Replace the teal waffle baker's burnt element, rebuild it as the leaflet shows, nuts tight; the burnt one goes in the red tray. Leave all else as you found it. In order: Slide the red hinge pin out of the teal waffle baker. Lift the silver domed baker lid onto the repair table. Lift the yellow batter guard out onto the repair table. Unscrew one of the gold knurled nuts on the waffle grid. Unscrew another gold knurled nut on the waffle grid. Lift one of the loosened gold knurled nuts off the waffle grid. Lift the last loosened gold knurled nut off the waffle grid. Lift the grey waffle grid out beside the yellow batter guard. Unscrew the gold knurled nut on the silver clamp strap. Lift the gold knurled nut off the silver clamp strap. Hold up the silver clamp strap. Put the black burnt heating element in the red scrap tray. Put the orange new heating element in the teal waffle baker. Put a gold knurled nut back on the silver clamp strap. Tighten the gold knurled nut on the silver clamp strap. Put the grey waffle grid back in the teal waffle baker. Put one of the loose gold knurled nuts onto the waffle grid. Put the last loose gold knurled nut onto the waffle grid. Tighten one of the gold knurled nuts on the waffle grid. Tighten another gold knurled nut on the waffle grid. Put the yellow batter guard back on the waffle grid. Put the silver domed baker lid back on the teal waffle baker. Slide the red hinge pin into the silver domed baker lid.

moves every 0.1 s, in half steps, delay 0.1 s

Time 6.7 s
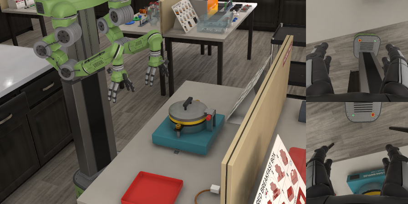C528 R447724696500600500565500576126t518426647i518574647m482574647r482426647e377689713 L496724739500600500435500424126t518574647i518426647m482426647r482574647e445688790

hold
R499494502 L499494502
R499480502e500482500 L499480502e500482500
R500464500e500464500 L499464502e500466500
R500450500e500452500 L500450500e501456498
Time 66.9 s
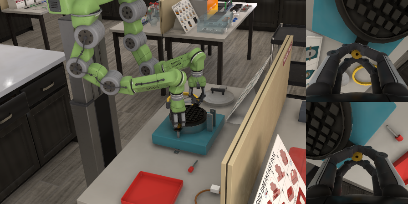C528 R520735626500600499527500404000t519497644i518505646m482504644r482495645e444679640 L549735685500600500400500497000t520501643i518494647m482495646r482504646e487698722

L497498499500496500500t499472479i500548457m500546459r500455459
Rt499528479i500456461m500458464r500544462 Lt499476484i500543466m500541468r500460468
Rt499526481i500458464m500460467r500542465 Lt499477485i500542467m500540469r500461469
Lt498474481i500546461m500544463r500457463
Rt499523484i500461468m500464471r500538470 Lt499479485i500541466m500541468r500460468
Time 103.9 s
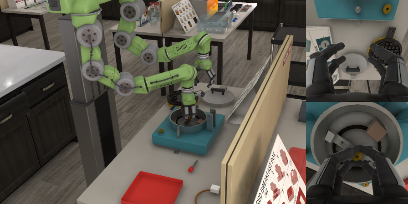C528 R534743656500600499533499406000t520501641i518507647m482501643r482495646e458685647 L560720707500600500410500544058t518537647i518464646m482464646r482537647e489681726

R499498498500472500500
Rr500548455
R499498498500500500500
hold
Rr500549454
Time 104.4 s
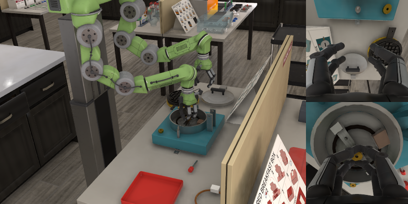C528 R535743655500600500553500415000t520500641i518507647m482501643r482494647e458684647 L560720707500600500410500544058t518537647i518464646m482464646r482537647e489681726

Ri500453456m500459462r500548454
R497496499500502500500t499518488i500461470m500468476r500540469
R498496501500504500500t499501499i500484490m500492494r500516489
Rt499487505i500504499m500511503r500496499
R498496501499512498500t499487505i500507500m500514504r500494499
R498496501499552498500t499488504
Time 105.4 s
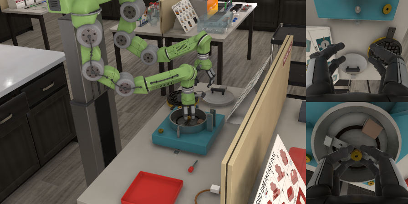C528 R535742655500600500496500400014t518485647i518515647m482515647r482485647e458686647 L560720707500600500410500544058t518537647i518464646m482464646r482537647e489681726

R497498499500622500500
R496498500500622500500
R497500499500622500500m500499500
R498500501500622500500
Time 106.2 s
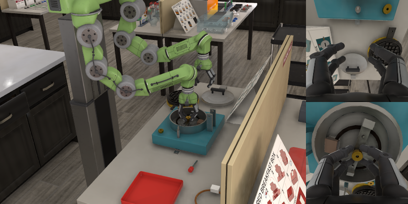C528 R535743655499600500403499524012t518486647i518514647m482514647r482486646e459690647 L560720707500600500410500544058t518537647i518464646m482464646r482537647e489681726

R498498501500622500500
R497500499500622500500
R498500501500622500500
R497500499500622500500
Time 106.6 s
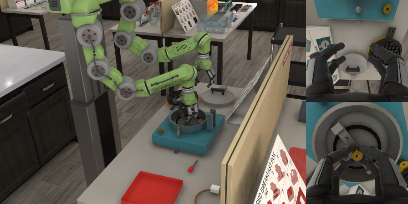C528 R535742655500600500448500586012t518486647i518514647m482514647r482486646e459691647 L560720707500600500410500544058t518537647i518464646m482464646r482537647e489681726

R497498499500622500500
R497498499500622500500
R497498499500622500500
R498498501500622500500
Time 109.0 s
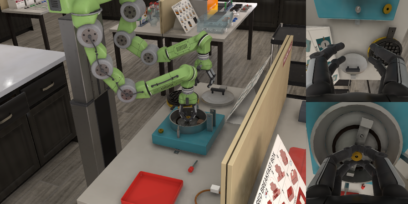C528 R535743656500600500600500495000t519497644i518503646m482504645r482494645e459694647 L560720707500600500410500544058t518537647i518464646m482464646r482537647e489681726

R495496498502378499500t499531477i500456459m500456460r500544462
R496496497500378500500t499532475i500454456m500455457r500545459
R497496499499378498500m500457459r500544460
R497496499499378498500
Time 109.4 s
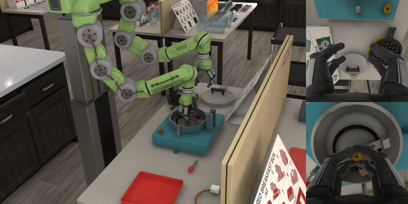C528 R535743656499600501575500566000t519498644i518504646m482502644r482495644e459693647 L560720707500600500410500544058t518537647i518464646m482464646r482537647e489681726

R497496499500378500500
R496496497500378500500
R496496497500376500500
R497496499500376500500m500458460
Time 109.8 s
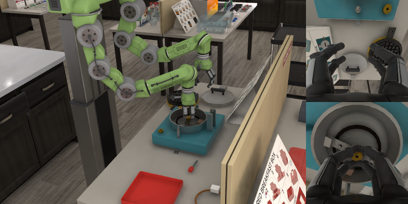C528 R535743656499600501486499599000t520498644i518506647m482501644r482495645e459692647 L560720707500600500410500544058t518537647i518464646m482464646r482537647e489681726

R497498499499378498500
R496498497499378498500
R498496496500378500500
R499498498500378500500
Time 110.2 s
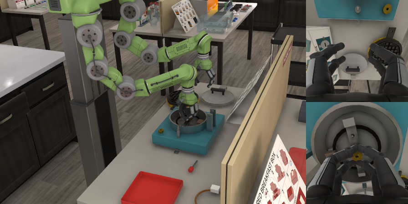C528 R535743656500600500420500560000t520498644i518506647m482501644r482494645e459690647 L560720707500600500410500544058t518537647i518464646m482464646r482537647e489681726

R499498498500378500500m500458461
R498496496499378498500
R498498496500378500500
R499498498500378500500
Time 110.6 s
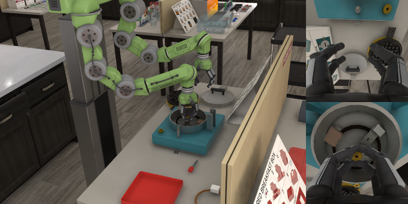C528 R534743656500600499406499466000t520498644i518506647m482500643r482494645e458689647 L560720707500600500410500544058t518537647i518464646m482464646r482537647e489681726

R499498498502378499500
R499498498502378499500
R499498498500376500500r500546458
R499496498499378498500r500545459e500496500
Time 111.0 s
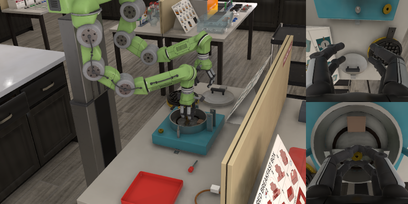C528 R534743655500600500467500405000t520498644i518506647m482500643r482494645e458687647 L560720707500600500410500544058t518537647i518464646m482464646r482537647e489681726

R500498500502378499500
R499498498500386500500
R497496499500426500500
R498498501t499528477
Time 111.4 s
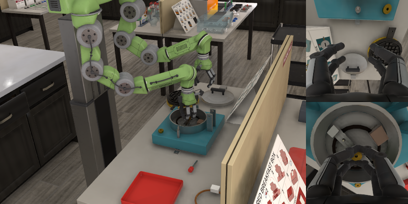C528 R535743655500600500548500412000t520501642i518505647m482500643r482493646e458685647 L560720707500600500410500544058t518537647i518464646m482464646r482537647e489681726

Rt498525481i500454458m500461465r500545461
R498498501500500500500t498520487i500459468m500466474r500540470
Rt498521486i500458466m500465472r500541468
Rt499519488i500460469m500469476r500537472
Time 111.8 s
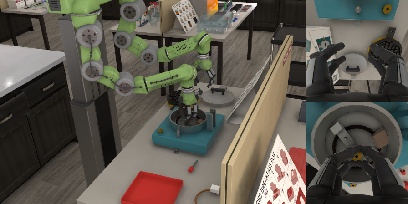C528 R535743655500600500552500415000t520501642i518506647m482499643r482494646e458685647 L560720707500600500410500544058t518537647i518464646m482464646r482537647e489681726

Rt499512493i500469478m500478484r500528481
R497498499500502500500t499497501i500489492m500497497r500509494
R498498501500504500500t499486504i500504498m500512503r500495500
R498498501500512500500t499485505i500506499m500514504r500493501
R498498501500552500500t499488504i500505500m500514504r500492502
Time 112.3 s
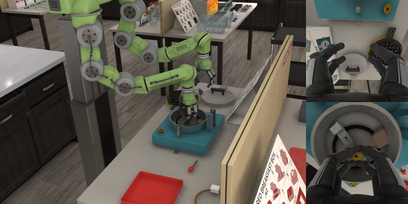C528 R535743655500600500551500414000t520498642i518509647m482501643r482494645e458685647 L560720707500600500410500544058t518537647i518464646m482464646r482537647e489681726

R497498499499596498500t499494502m500511503r500493502
R497498499499618498500t499498500m500505501r500497500
R497500499500622500500m500501500r500499500
R498500501500622500500m500499500
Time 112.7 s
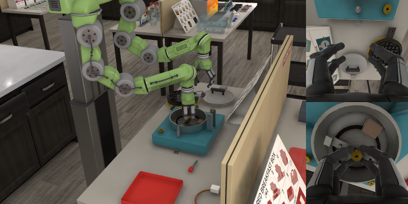C528 R535742655501600499496500400012t518486647i518514647m482515647r482485647e458686647 L560720707500600500410500544058t518537647i518464646m482464646r482537647e489681726

R497498499500622500500t500501500
R496500500500622500500
R497498499500622500500
R498498501500622500500
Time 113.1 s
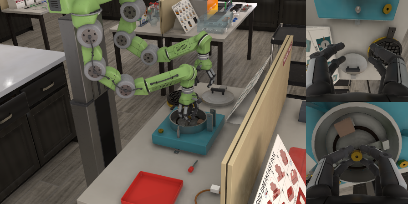C528 R535742655500600499420500440012t518486646i518514647m482515647r482485647e458688647 L560720707500600500410500544058t518537647i518464646m482464646r482537647e489681726

R497498499500622500500
R497500499500622500500
R497500499500622500500
R498498501500622500500
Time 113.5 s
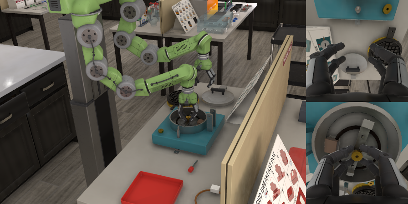C528 R535742655499600500403500524011t518486646i518514647m482514647r482485647e459690647 L560720707500600500410500544058t518537647i518464646m482464646r482537647e489681726

R498498501500624500500
R497500499500624500500
R497498499500622500500
R497498499500622500500
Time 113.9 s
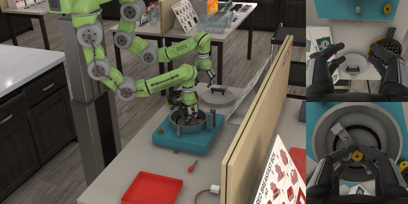C528 R535742655499600500458500591011t518486646i518514647m482514647r482485647e459692647 L560720707500600500410500544058t518537647i518464646m482464646r482537647e489681726

R497498499500622500500
R499500498500622500500
R497500499500622500500
R498498501500622500500
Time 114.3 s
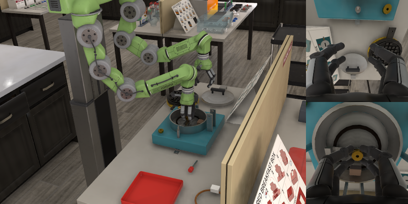C528 R535743655499600500544500590011t518486646i518514647m482514647r482485647e459693647 L560720707500600500410500544058t518537647i518464646m482464646r482537647e489681726

R498498501500622500500
R497498499500622500500
R497498499500624500500
R497500499500622500500
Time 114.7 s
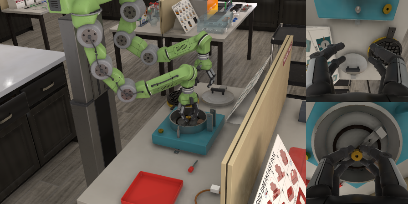C528 R535742655500600500597500522011t518486646i518514647m482514647r482485647e459694647 L560720707500600500410500544058t518537647i518464646m482464646r482537647e489681726

R497500499499614498500
R497498499499574498500
hold
hold
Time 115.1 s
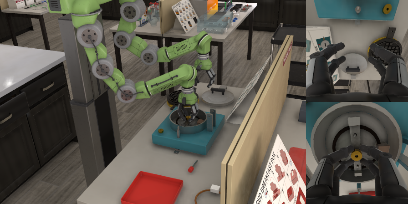C528 R535743655500600500586500449011t518486646i518514647m482514647r482485647e459695647 L560720707500600500410500544058t518537647i518464646m482464646r482537647e489681726

hold
R498498501t500504500i500495500m500494500r500505500
R498498501500498500500
R498498501500496500500t500504500i500494500m500494500r500505500
Rt500505500i500494500m500494499r500505500
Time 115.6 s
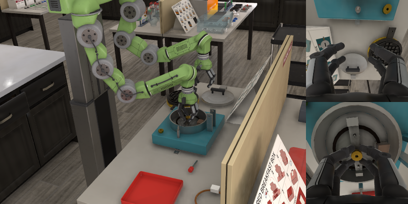C528 R535742655500600500586500448006t518489646i518511647m482511647r482488647e459694647 L560720707500600500410500544058t518537647i518464646m482464646r482537647e489681726

R497500499500496500500t500499500i500495500m500494499r500505500
R497500499500488500500m500499500r500506500
R497500499500448500500t500515493i500479488m500478488r500521489
R498498501500406500500t500529483i500462472m500462472r500537473
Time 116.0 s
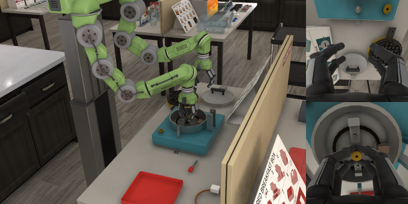C528 R535742655500600500588500453001t518490647i518507648m482508647r482492648e459694647 L560720707500600500410500544058t518537647i518464646m482464646r482537647e489681726

R498498501500384500500t500530481i500460468m500459468r500539468
R497496499502378499500t500530479i500458464m500458465r500542465
R497496499500376500500t500530477i500456460m500455460r500544460
R497496499500378500500t500531476i500455457m500454457r500546457
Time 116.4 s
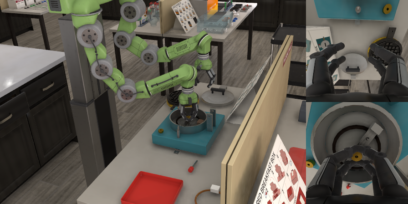C528 R535743656500600501596500527000t519497644i518503645m482504645r482495646e459694647 L560720707500600500410500544058t518537647i518464646m482464646r482537647e489681726

R497496499500378500500t499531476m500456459r500545458
R497496499500378500500
R497496499500378500500i500454456
R497496499500378500500
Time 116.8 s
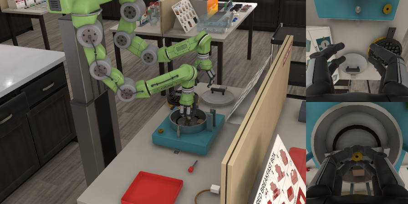C528 R535743656499600500540500592000t519497644i518504646m482503644r482495646e459693647 L560720707500600500410500544058t518537647i518464646m482464646r482537647e489681726

R497496499500376500500m500458460
R497496499499376498500t499527480
R497496499499378498500
R499496498500378500500t499527480i500453455
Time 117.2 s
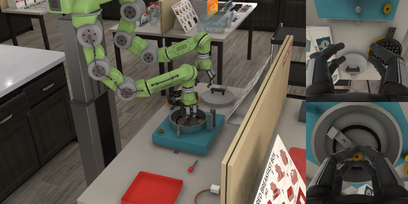C528 R535743656499600500454500589000t519500642i518505646m482501644r482495646e459691647 L560720707500600500410500544058t518537647i518464646m482464646r482537647e489681726

R499496498500378500500
R499498498500378500500i500452454r500546457
R497498499500378500500
R497496499500376500500
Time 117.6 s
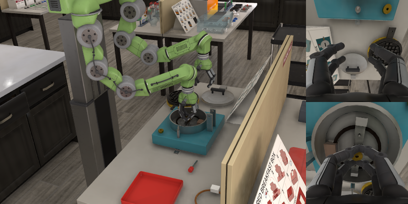C528 R535743656499600500402500521000t519500641i518506647m482501644r482495646e459690647 L560720707500600500410500544058t518537647i518464646m482464646r482537647e489681726

R497498499502376499500
R499498498502378499500i500451453
R499496498499378498500
R500496500499378498500m500458461
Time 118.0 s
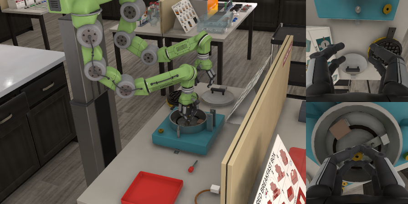C528 R535743656500600500422500437000t519501641i518506647m482501643r482494646e458688647 L560720707500600500410500544058t518537647i518464646m482464646r482537647e489681726

R500498500500378500500
R499496498500378500500
R500496500500376500500
R498498501502386499500
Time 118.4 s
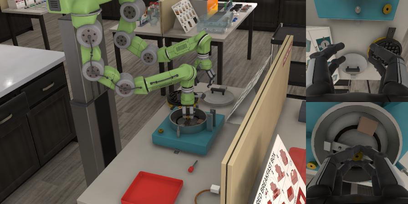C528 R535742655500600500500500400000t519500641i518506647m482501643r482494646e458686647 L560720707500600500410500544058t518537647i518464646m482464646r482537647e489681726

R498498501502426499500
R498498501500472500500
Rr500547456
Rt499525483i500453457m500461465r500544461
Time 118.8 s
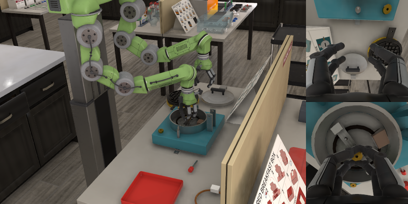C528 R535742655500600500553500415000t519501641i518506647m482500643r482495646e458684647 L560720707500600500410500544058t518537647i518464646m482464646r482537647e489681726

Rt499522485i500456462m500464470r500541466
R498498501500502500500t499514492i500465474m500473481r500532477
Rt499499501i500487491m500494496r500511493
R498498501500504500500t499487505i500505499m500511503r500495500
R498498501500512500500t499486505i500507499m500514504r500492501
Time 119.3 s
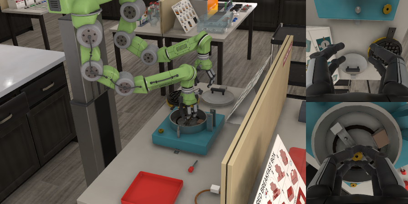C528 R535742655500600500552500414000t519499642i518508647m482501643r482494646e458684647 L560720707500600500410500544058t518537647i518464646m482464646r482537647e489681726

R498496501500550500500m500513503
R498498501500590500500t499493502m500511502r500492501
R497500499500612500500t500498500m500506501r500496500
R497500499500614500500m500501500r500499500
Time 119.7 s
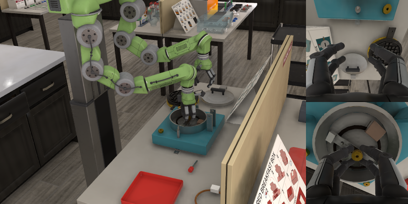C528 R535742656500600500510500400012t518485647i518514647m482515646r482486647e458685647 L560720707500600500410500544058t518537647i518464646m482464646r482537647e489681726

R497500499500616500500t500501500r500501500
R497500499500616500500m500498500
R497498499500616500500
R497498499500616500500
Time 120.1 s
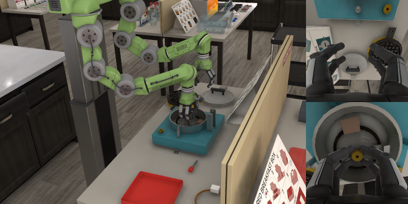C528 R535742656500600500432500426012t518486647i518514647m482515647r482486647e458687647 L560720707500600500410500544058t518537647i518464646m482464646r482537647e489681726

R498498501500616500500
R498500501500616500500
R497500499500616500500
R497498499500616500500
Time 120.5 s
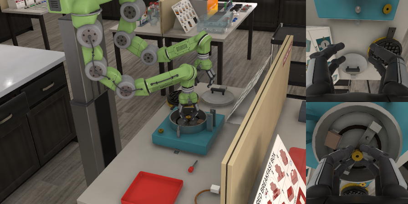C528 R535742656500600500400500502012t518486647i518514647m482514647r482486647e458689647 L560720707500600500410500544058t518537647i518464646m482464646r482537647e489681726

R497498499500616500500
R498498501500616500500
R498498501500616500500
R497500499500616500500
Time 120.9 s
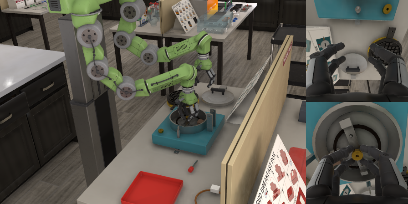C528 R535742656500600500435500576012t518486647i518514647m482514647r482486647e459691647 L560720707500600500410500544058t518537647i518464646m482464646r482537647e489681726

R497500499500614500500
R497500499500614500500
R497498499500616500500
R497498499500616500500
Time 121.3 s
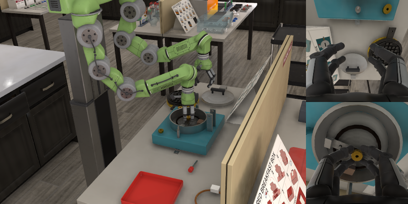C528 R535742656500600500513500599012t518486647i518514647m482514647r482486647e459692647 L560720707500600500410500544058t518537647i518464646m482464646r482537647e489681726

R497500499500616500500
R497498499502616499500
R497498499502616499500
R497498499500616500500
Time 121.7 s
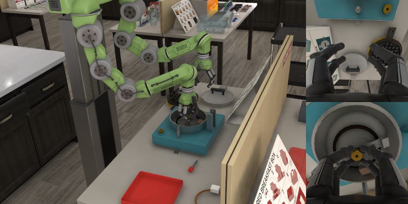C528 R535742656500600500576500565012t518486647i518514647m482514647r482486647e459693647 L560720707500600500410500544058t518537647i518464646m482464646r482537647e489681726

R497500499500616500500
R498498501500608500500
R497500499500570500500
hold
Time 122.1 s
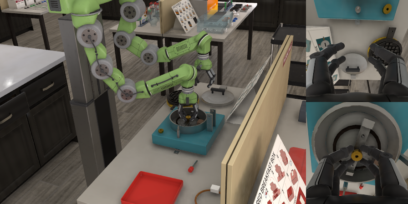C528 R535742656500600500598500481012t518486647i518514647m482514647r482486647e459694647 L560720707500600500410500544058t518537647i518464646m482464646r482537647e489681726

hold
hold
R498496501t500505500i500495500m500495500r500505500
R498496501499498498500
R498498501499496498500t500506500i500495500m500495500r500505500
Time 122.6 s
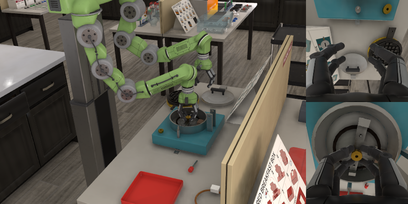C528 R535742656500600500597500477008t518488647i518513647m482512647r482488647e459694647 L560720707500600500410500544058t518537647i518464646m482464646r482537647e489681726

R496500500500496500500t500506500i500494500m500494500r500505500
Ri500495500m500494500r500501500
R497498499500490500500t500502499i500498499m500498499r500503499
R497500499500450500500t500506496i500491495m500490495r500510495
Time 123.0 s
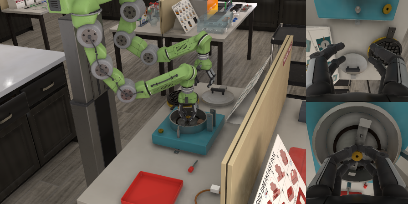C528 R535742656500600500598500479000t518493647i518508647m482508648r482490647e459694647 L560720707500600500410500544058t518537647i518464646m482464646r482537647e489681726

R497500499500410500500t500511494i500484491m500484491r500518491
R498498501500388500500t500512494i500482491m500483491r500519491
R498496501500384500500t500512494i500482491m500483491r500517491
R498496501500384500500t499512494i500482491m500483491r500518491
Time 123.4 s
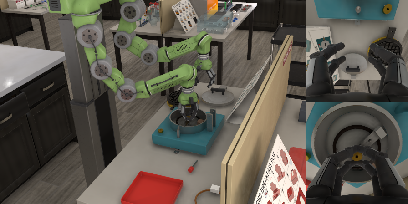C528 R535742656500600500595500532000t519498645i518504645m482503645r482496645e459694647 L560720707500600500410500544058t518537647i518464646m482464646r482537647e489681726

R497496499500384500500t499512493i500481489m500482490r500520489
R497496499500384500500
R497498499500384500500t499512494
R498498501500384500500t499512494i500480489
